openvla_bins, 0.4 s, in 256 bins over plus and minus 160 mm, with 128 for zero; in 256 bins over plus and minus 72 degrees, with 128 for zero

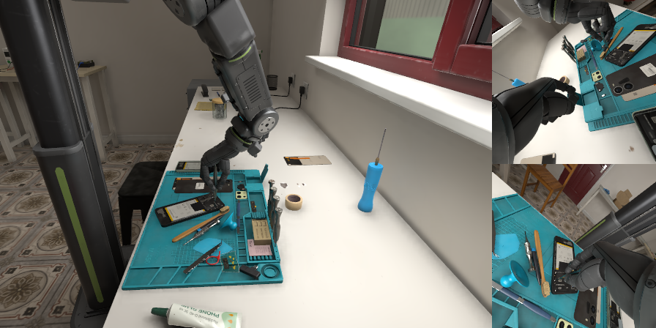R -73 52 673, -2 88 47, -100 -2 0, 1, tips 14 33 104, 20 45 105, 5 47 105, -8 35 51, -18 34 46. L 19 -51 849, -8 89 44, -38 -43 82, 0, tips 28 -65 79, 24 -89 104, 5 -33 54, -8 -32 49, -18 -31 46. Base. Camera 1180, 2 -89 -45

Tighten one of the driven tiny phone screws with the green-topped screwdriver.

127 127 128 129 88 107 0 128 128 128 128 128 128 128 128 128 128 128 128 128 128 128 128 128 128 128 128 128 0 128 128 128 128 128 128 128 128 128 128 128 128 128 128 128 128 128 128
